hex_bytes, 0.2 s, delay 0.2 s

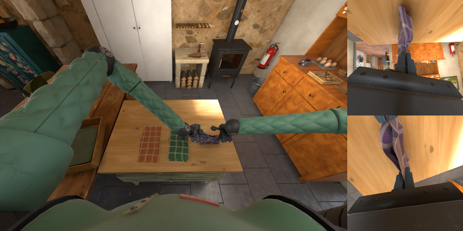R 319 734 410, 0 97 25, 0 -25 97, 3. L 210 704 404, 77 62 16, 1 -26 97, 3. Base. Head 0 50. Camera 1610, 0 77 64, 100 0 0

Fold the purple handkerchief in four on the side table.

7FE726840743802800FFF82671282F7A381388DF43800800800800800
